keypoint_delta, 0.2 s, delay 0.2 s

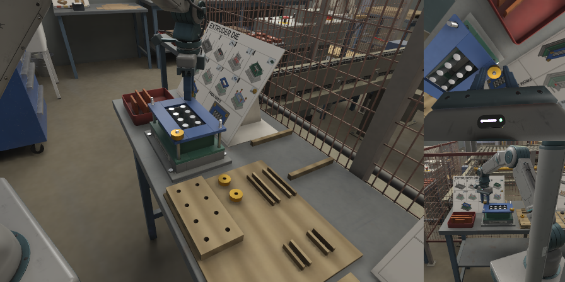R -57 312 694, -1 100 0, 8 0 100, 39. Base. Camera 427, 2 57 82, 100 -3 0

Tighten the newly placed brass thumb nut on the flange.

R499500501552501522449501476 B500500500
